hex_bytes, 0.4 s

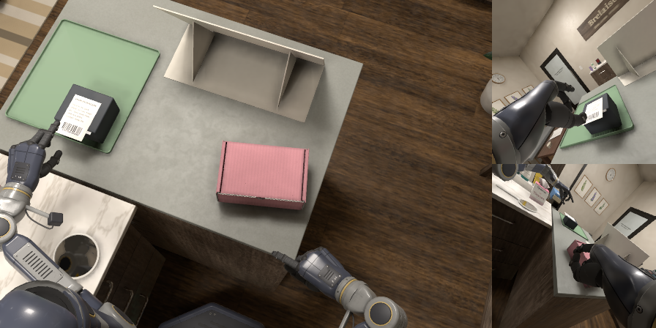R 122 1105 145, -28 93 24, -69 -37 62, 0, tips 33 78 94, 29 110 121, 5 40 64, -10 37 59, -22 38 55. L -449 1053 418, 10 74 66, -12 67 -73, 35, tips 26 -32 125, 25 -108 124, 6 -56 112, -10 -38 62, -22 -38 56. Base. Camera 2096, 0 94 34, 100 0 0

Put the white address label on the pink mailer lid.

800800800800800800FFF8008008008008008008008008008008008008008008008008008008008008000007C18BD7DA8008008008046FD80F8017F58158077F482B800800800
